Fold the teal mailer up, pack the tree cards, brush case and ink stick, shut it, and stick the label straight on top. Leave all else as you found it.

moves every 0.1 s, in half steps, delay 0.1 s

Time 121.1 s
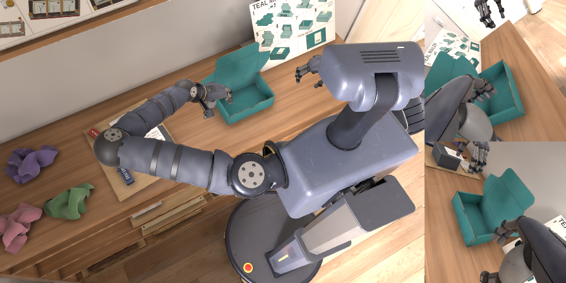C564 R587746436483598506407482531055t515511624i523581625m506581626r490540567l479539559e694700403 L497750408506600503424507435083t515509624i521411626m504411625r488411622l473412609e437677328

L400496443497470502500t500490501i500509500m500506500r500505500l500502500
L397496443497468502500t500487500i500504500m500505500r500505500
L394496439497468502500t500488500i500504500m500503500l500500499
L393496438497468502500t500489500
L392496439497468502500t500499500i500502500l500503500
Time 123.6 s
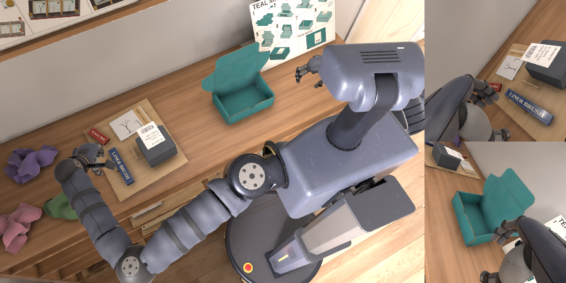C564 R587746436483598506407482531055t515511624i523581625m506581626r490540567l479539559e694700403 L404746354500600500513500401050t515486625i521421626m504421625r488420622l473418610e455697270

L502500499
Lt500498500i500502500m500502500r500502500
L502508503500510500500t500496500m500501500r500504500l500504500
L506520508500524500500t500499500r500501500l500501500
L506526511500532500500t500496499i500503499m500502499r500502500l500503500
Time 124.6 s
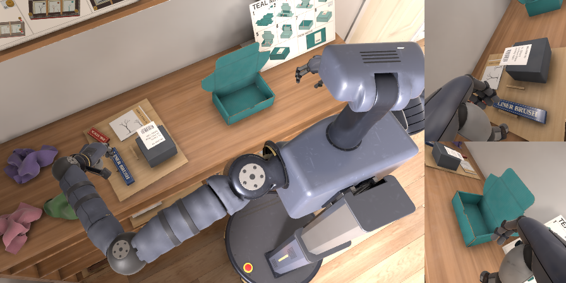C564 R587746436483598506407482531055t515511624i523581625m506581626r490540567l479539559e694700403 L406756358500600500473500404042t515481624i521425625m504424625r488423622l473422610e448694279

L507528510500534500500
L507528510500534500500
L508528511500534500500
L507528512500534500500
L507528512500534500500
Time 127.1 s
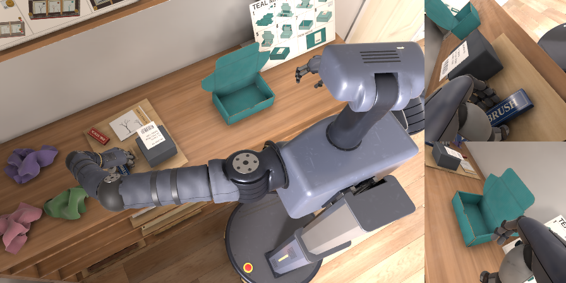C564 R587746436483598506407482531055t515511624i523581625m506581626r490540567l479539559e694700403 L411788365500600500417500444042t515482624i521425626m504424625r488423622l473422610e437696313

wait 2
Lt500495500i500505500m500506500r500506500l500504500
Lm500510500r500511500l500510500
Lt500495500i500506500m500505500r500505500l500510500
Lt500496500i500506500m500505500r500505500l500504500
Lt500499500i500501500m500501500r500504500l500504500
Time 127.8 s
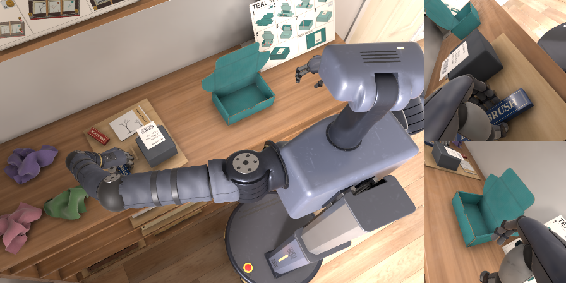C564 R587746436483598506407482531055t515511624i523581625m506581626r490540567l479539559e694700403 L411788365500600500417500444031t515477625i521431626m504432625r488431622l472431610e437696313

Lt500495499i500502499m500502499r500505500
Lt501489497i500504498m500503499
Lt501485496i500506498
L500494500t501487497r500503499
L500480500t500487497i500507499m501505499r500504499l500502500
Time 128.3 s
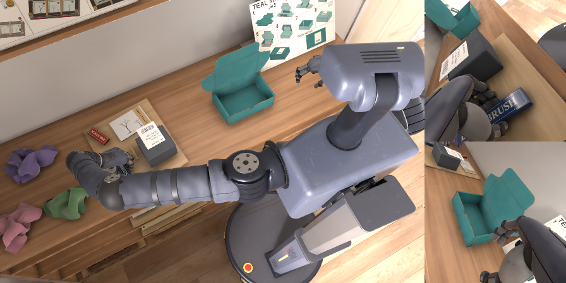C564 R587746436483598506407482531055t515511624i523581625m506581626r490540567l479539559e694700403 L411788365500600500417500444028t516475624i521433625m504432625r487433622l472434610e437695313

L500462500
L500446500
L500438500
L505434504
L513438508500496500500
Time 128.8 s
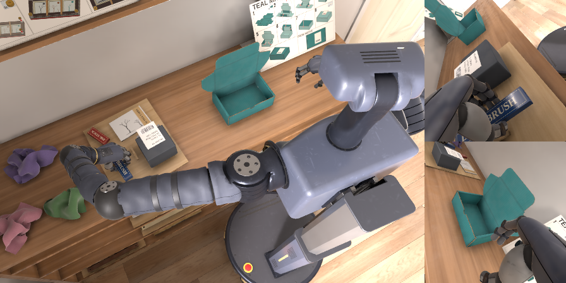C564 R587746436483598506407482531055t515511624i523581625m506581626r490540567l479539559e694700403 L411774365500600500417500444027t516475624i521433625m504433625r487434622l472436610e438690305

L528448517502490499500
L545462526502486499500
L564476539503480498500
L579488548506474498500
L587494552506470498500
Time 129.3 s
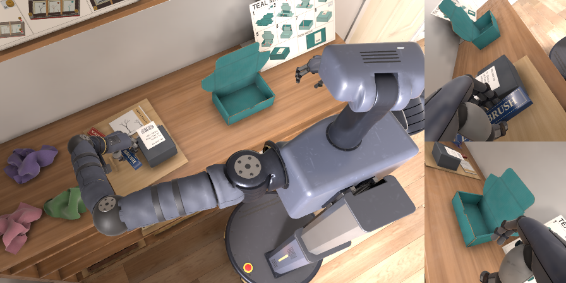C564 R587746436483598506407482531055t515511624i523581625m506581626r490540567l479539559e694700403 L425765373500600503427502432027t516475624i521433625m504433625r487434622l472436610e440688295

L591498554506470498500
L592498556506470498500
L592500556504470499500
L591500554504468499500
L588498554506470498500
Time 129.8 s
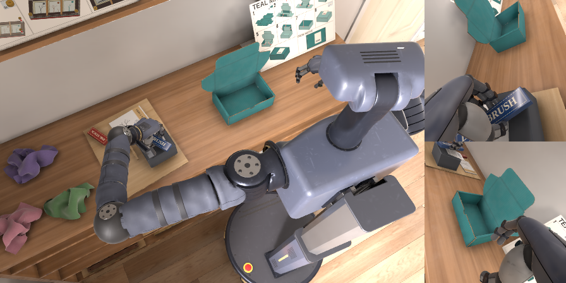C564 R587746436483598506407482531055t515511624i523581625m506581626r490540567l479539559e694700403 L449765388500600506449505414027t516475624i521433625m504433625r487434622l472436610e441688293

L581496552506472498500
L576498545506474498500
L571500542506476498500
L568500541504478499500
L568498541504478499500t498487497m500504498r501504498
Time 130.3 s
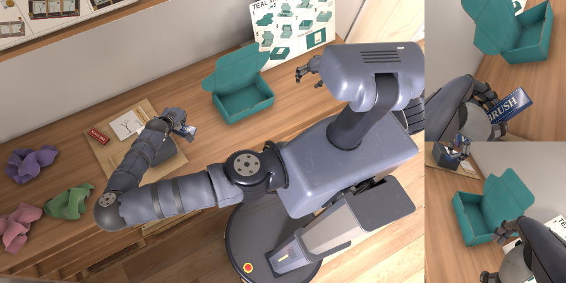C564 R587746436483598506407482531055t515511624i523581625m506581626r490540567l479539559e694700403 L470764401499599511470510405027t516475624i521433625m504433625r487434622l472436610e438690303

L573500548504474499500
L581500554504470499500
L584500559506468498500r500502499
L584500562506470498500
L583502560506470498500
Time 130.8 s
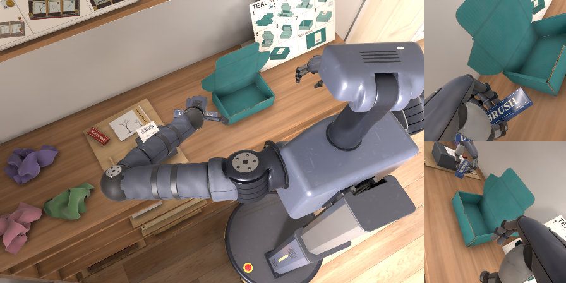C564 R587746436483598506407482531055t515511624i523581625m506581626r490540567l479539559e694700403 L491764415497599514495514401027t515476624i521433625m504433625r488434621l472436610e438701326

L580504560507470500500
L578506561506472501500e546554621
L577508562504474499500e559548618
L575508564504474499500e567546610
L574510562504472499500e576544601
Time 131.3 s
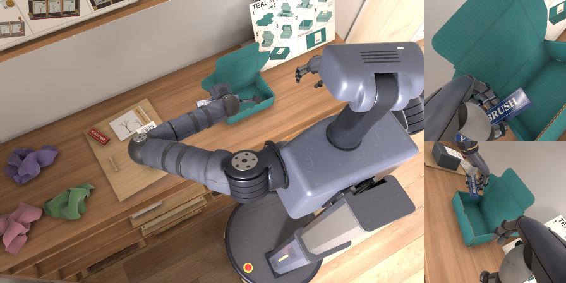C564 R587746436483598506407482531055t515511624i523581625m506581626r490540567l479539559e694700403 L512766432494598518521519404027t515476624i521433625m504433625r488434621l472436610e451715357

L571510562504474499500
L571510562504474499500
L571510562504474499500
L568508561506474501500e596522568
L544506539503484500500e564508545
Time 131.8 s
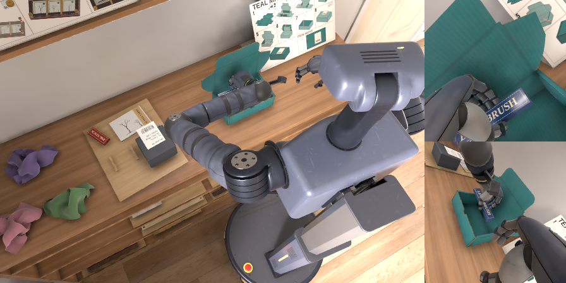C564 R587746436483598506407482531055t515511624i523581625m506581626r490540567l479539559e694700403 L531769449490598519544522413027t515476624i521433625m504433625r488434621l472436610e476725379

L517500512
hold
hold
L497500500
hold
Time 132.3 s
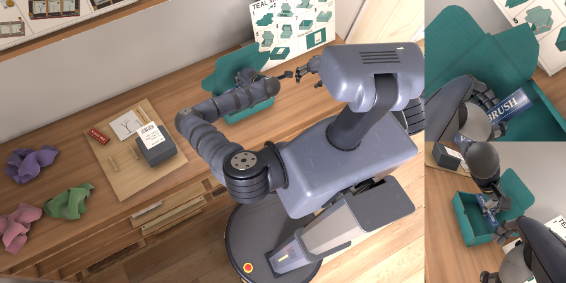C564 R587746436483598506407482531055t515511624i523581625m506581626r490540567l479539559e694700403 L533769451490598520546522414027t515476624i521433625m504433625r488434621l472436610e479725381

L501512502
L500536500
L500554500
L500556500
L502550499e508514494
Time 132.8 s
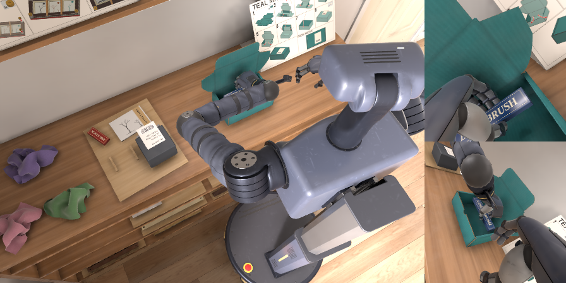C564 R587746436483598506407482531055t515511624i523581625m506581626r490540567l479539559e694700403 L533779451490598519546522414027t515476624i521433625m504433625r488434621l472436610e480729379

L502542499
L500534500
L500530500
L500522500
hold
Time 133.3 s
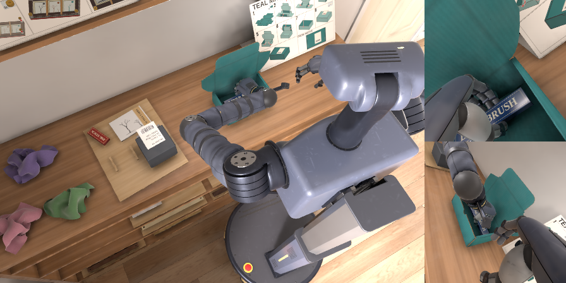C564 R587746436483598506407482531055t515511624i523581625m506581626r490540567l479539559e694700403 L534788451490598519546522414027t515476624i521433625m504433625r488434621l472436610e482732378

L502502499
hold
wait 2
Lt499489498i500505499m500503500r501502500
Lt500496500i500502500m500501500r500501500
Lt500501500i500499500m500499500r500499500l500499500
